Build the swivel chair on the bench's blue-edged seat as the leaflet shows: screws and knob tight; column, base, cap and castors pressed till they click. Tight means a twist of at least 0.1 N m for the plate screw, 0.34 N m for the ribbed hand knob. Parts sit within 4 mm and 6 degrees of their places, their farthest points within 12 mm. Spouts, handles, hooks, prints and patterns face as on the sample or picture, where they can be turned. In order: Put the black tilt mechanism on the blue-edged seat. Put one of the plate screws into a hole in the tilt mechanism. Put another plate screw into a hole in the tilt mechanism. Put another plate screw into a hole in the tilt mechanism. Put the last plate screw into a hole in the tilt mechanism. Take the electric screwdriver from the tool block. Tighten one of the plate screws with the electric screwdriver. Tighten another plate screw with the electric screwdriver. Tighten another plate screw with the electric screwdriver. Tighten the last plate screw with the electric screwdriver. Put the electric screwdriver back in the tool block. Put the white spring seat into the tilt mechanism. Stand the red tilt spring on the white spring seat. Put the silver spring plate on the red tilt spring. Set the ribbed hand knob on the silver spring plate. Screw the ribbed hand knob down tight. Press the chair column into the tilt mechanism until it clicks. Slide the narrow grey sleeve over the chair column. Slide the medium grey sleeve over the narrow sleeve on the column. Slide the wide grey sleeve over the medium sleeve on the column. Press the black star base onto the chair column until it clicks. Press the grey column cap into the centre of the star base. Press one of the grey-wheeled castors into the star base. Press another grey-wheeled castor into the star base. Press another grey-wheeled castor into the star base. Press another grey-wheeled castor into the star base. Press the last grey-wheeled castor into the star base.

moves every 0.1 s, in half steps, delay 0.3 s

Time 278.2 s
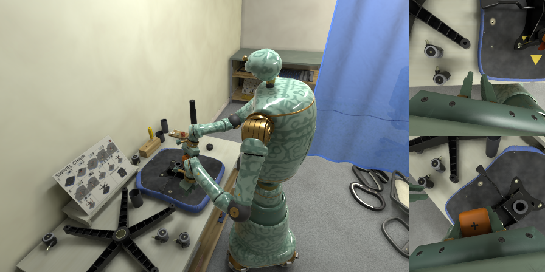C535 R465720490468592476439500579042e540682546 L470731447480597511560504580018e529690389

hold
R500512500
R500512500
hold
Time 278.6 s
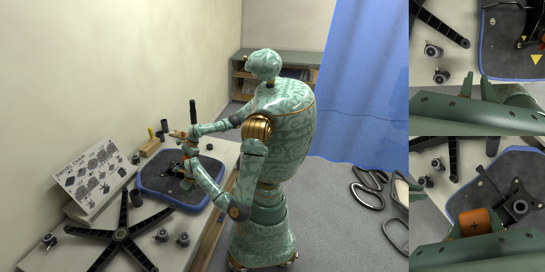C535 R465720490468592476439500579042e540682546 L470731447480597511560504580018e529690389

R498512501
hold
R500514500
R500512500
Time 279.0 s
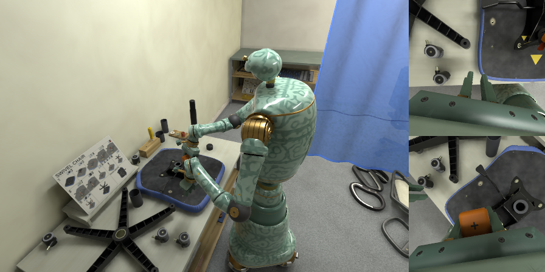C535 R465721490468592476439500579042e540682546 L470731447480597511560504580018e529690389

hold
R498512501
hold
R500512500
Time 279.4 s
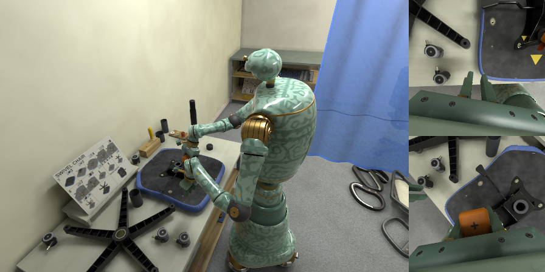C535 R465721490468592476439499579042e540682546 L470731447480597511560504580018e529690389

R500512500
hold
R498514501 L500500500
hold
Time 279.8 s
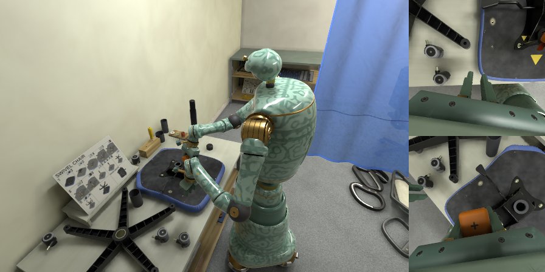C535 R465721490468592476439500579042e540682546 L470731447480597511560504580018e529690389

hold
R500512500
hold
hold
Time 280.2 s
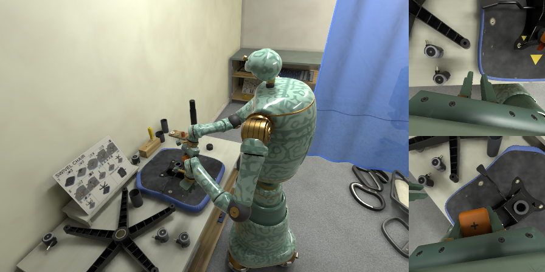C535 R465721490469592475438500578042e540682547 L470731447480597511560504580018e529690389

R498514501
hold
hold
hold
R498508501498500501500
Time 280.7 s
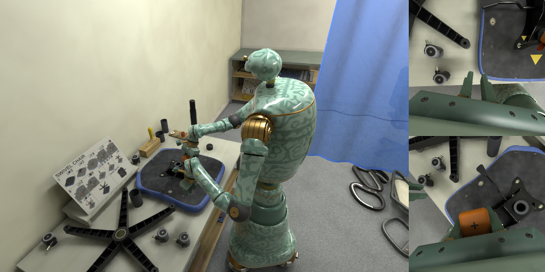C535 R465721490468592475438500578042e540682547 L470731447480597511560504580018e529690389

R500502500498496501500
R500494500
R500486500499498503500
R500484500
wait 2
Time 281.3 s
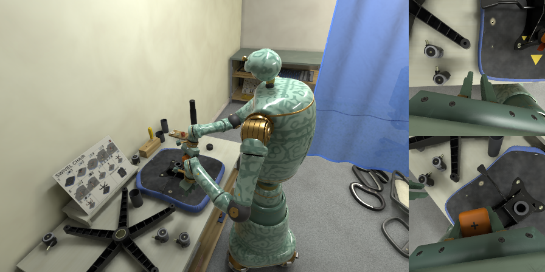C535 R465721490469592475436500577042e540682547 L470732447480597511560504580018e529690389

hold
hold
hold
R503498501
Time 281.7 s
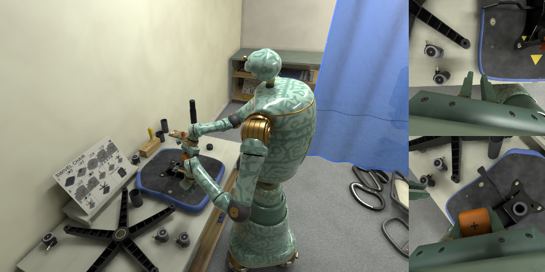C535 R465719490468591474436499577042e540682547 L470731447480597511560504580018e529690389

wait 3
R485450518499508503500
R467404538500514507500
R451398563502518511500
R443416584504522511500
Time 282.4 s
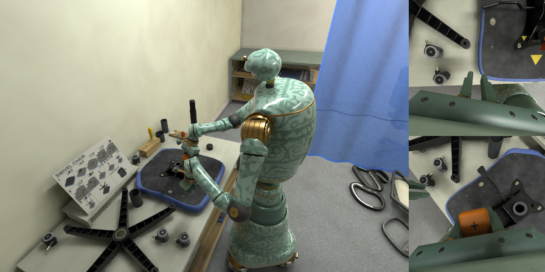C535 R465720490468591474436499577042e540682547 L470732447480597511560504580018e529690389

R441436602507524508500
R446450613506522503500
R450462617507522500500
R456468623508522498500
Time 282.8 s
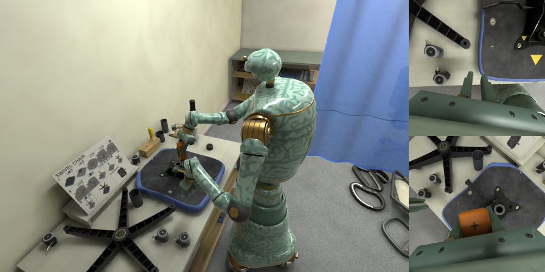C535 R455701503459589480447495584042e534676552 L470732447480597511560504580018e529690389

R460472625510522497500
R467474617509520495500
R480482572505512497500
R495492526
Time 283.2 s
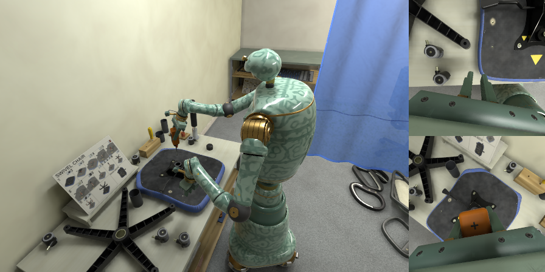C535 R444693528457590492461490592042e530667560 L470732447480597511560504580018e529690389

hold
hold
hold
hold
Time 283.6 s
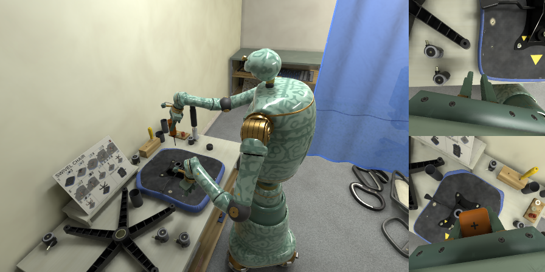C535 R439690544459591499470487594042e528661564 L470732447480597511560504580018e529690389

B500499501
B498497503
B496494506
R503496501 B495490509
B493486512
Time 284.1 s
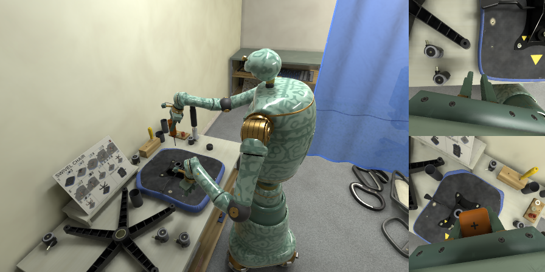C535 R439690544459591499470487594042e528661564 L470732447480597511560504580018e530690389

B491482514
B489479517
B488476521
B486473524
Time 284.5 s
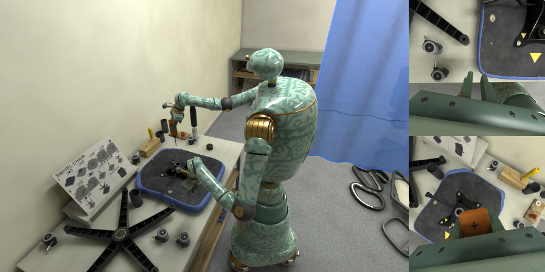C535 R441690543459591498467487594042e529661566 L474732447480597510558504581018e535690390

B485470526
B483467528
B482464531
B481461533
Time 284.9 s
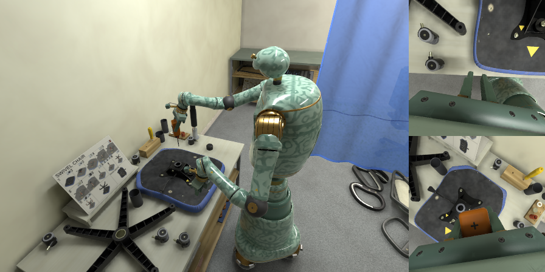C535 R446690541459591496462487591042e533661570 L485732448479597509553504585018e549690395

B480458535
B479456537
B477454539
B477453540
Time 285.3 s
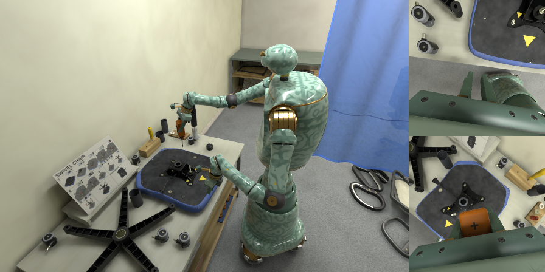C535 R454690540460591492453487588042e538661576 L501732450479597507545504589018e570690403

B476451541
B476450543
B475448544
B475447545
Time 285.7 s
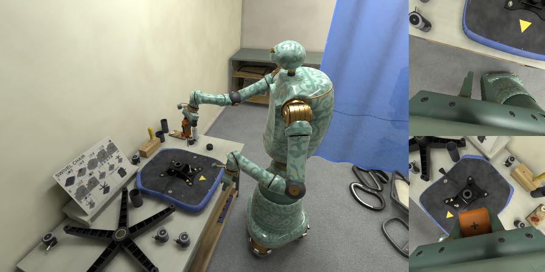C535 R464690540461591487444487582042e543661585 L521732456478597505535504594018e595690417

B474447545
B474447545
B474446546
B475446546
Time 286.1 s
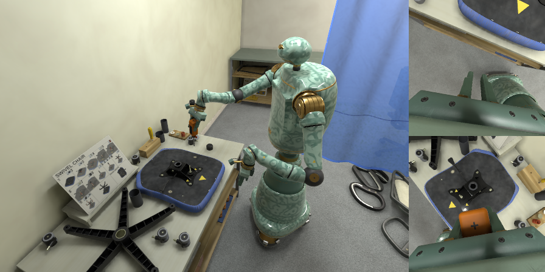C535 R475690540463591482434487574042e548661595 L543732464477597502522504597018e621690436

B474447545
B474447545
B475448544
B476449543
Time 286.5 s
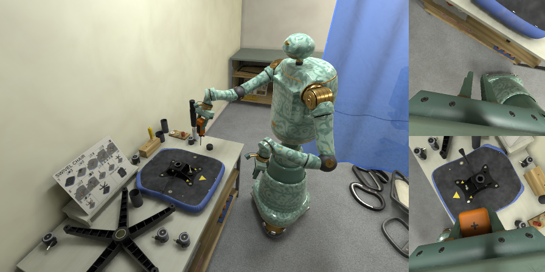C535 R487690542465591477424487564042e551661607 L564732476477597498509504600018e646690459

B476450542
B476451542
B477454539
B478456537
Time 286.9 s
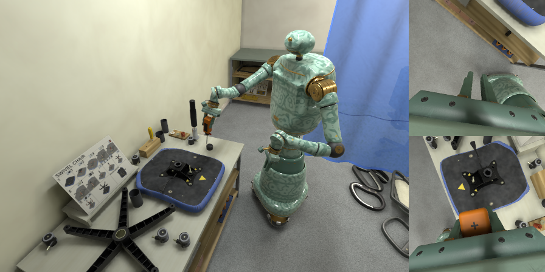C535 R498690546469591473416487553042e553661618 L583731491478597495496504600018e666690484

B480458536
B481460535
B482463532
B482465529
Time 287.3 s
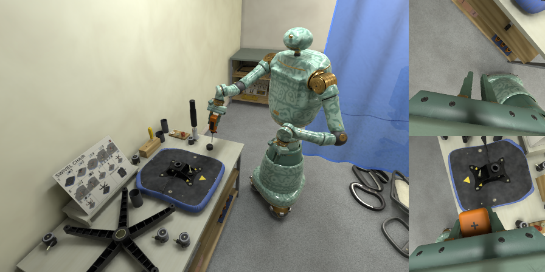C535 R507690551472591469411487543042e554661629 L599731506478597493484504599018e682690509

B484468527
B485471525
B487475522
B489478519
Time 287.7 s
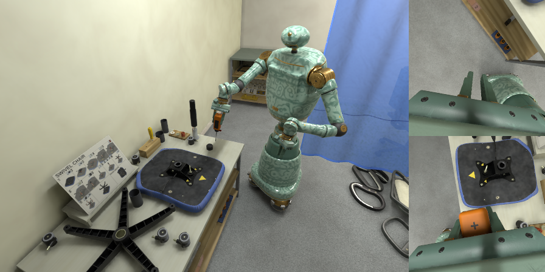C535 R514690555475591467407487534042e553661637 L609732519479597491474504597018e692690530

B491481516
B492484513
B493488510
B495492507
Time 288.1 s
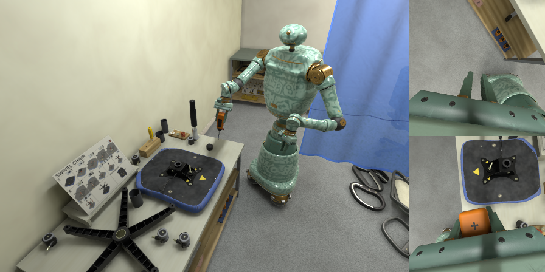C535 R519690558477591465405487528042e552661643 L616732529480597489468504595018e698690546

B498495504
hold
hold
hold
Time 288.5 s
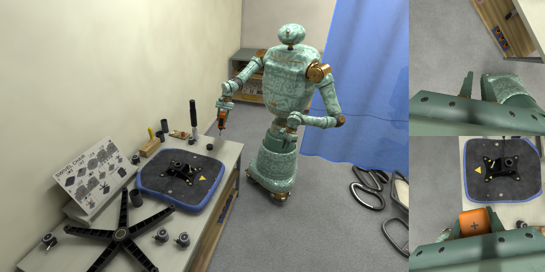C535 R521690560479591465404487525042e551661646 L619731534480597489465504594018e700690553

hold
hold
hold
B500499501
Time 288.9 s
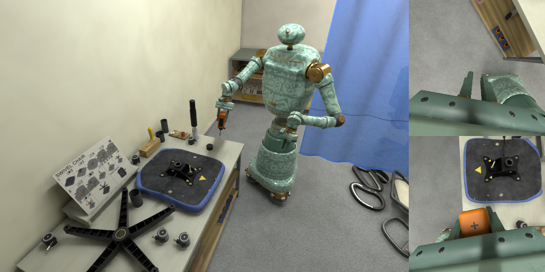C535 R521690560479591465404487525042e551661646 L619732535480597489465504593018e700690554

B500495504
B501489509
B501482515
B502475520
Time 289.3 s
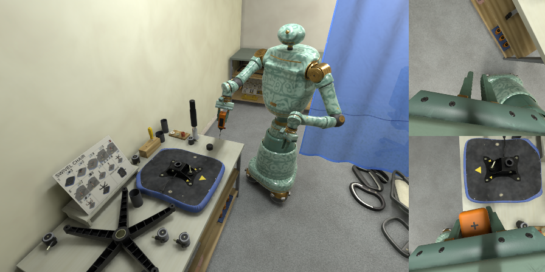C535 R521690560479591465404487524042e551661646 L620732535480597489464504593018e700690554

B502468525
B503462530
B504457535
B505452539
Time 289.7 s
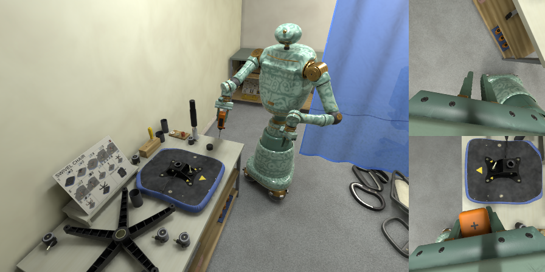C535 R520690560480591464403487520042e547661648 L620732540481597488460503592018e700690561

B505447542
B505443546
B506439549
B506436551
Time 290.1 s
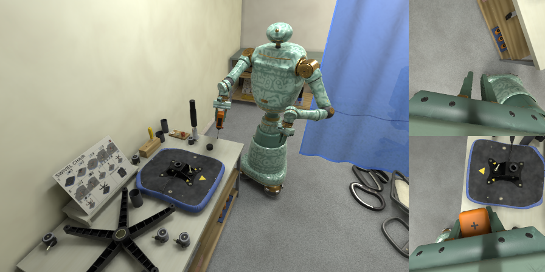C535 R518690561484591462401487509042e536661651 L619732552482597486450503587018e696690580

B507434553
B507433554
B507432555
B507432555
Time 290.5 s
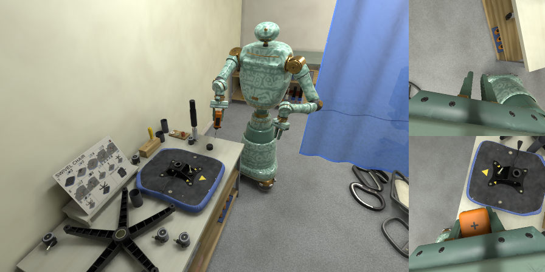C535 R514690563490591460401487495042e519661654 L616732568485597484438504579018e688690607

B507432555
B507433554
B507435552
B507438550
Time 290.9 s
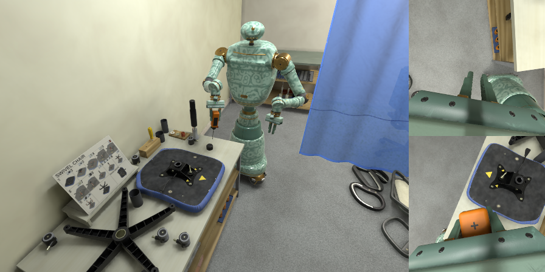C535 R510690563497591459403487479042e501661653 L610732585487597481426504567018e675690635

B506441548
B505445544
B504450540
B504454537
